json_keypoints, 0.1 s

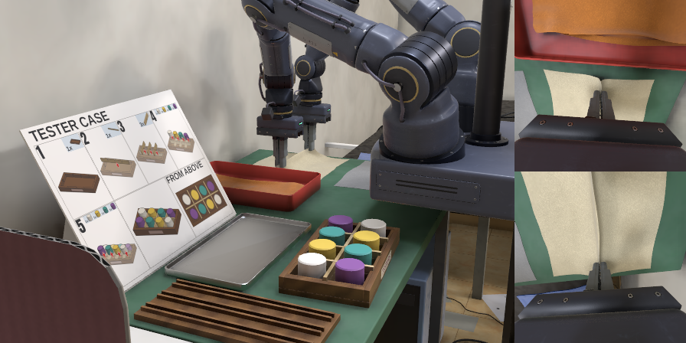R 487 -245 36, 0 0 -100, 100 5 0, 2. L 479 -57 36, -1 0 -100, 100 6 -1, 2. Base. Camera -257 1310 472, 49 -83 -28, -86 -50 -2
{"right": {"points": [487.4, -245.8, 155.9, 476.4, -245.8, 35.9, 498.4, -244.8, 35.9]}, "left": {"points": [479.8, -56.5, 155.9, 490.0, -56.4, 35.8, 467.9, -57.6, 36.0]}, "base": [0.0, 0.0, 0.000]}

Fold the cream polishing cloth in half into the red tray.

{"right": {"points": [487.9, -246.8, 158.0, 475.3, -246.9, 38.1, 499.9, -245.8, 38.0]}, "left": {"points": [479.5, -56.9, 158.2, 491.1, -56.6, 38.1, 465.9, -58.0, 38.3]}, "base": [0.1, 0.0, 0.000]}
